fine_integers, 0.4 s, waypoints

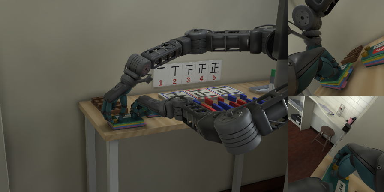R 670 -80 42, 1 1 -100, 87 48 1, 22, tips 15 28 124, 24 65 125, 7 65 125, -10 40 66. L 594 -129 37, 58 -35 -74, -63 38 -67, 0, tips 15 -49 122, 25 -50 126, 7 -51 127, -10 -41 62. Base. Camera 578 1203 541, -1 -95 -30, -100 1 2
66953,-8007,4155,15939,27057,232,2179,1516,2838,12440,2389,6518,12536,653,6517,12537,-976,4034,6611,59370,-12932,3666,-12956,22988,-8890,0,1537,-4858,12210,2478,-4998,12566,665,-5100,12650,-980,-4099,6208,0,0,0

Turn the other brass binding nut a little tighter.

66807,-7970,4054,16696,26577,252,1084,1564,3652,12243,2338,5969,12436,604,5937,12404,-976,4033,6517,59282,-12802,3091,-13013,23043,-8787,0,1548,-4887,12212,2212,-4314,12335,631,-4489,12387,-978,-4097,6218,7,-15,-2
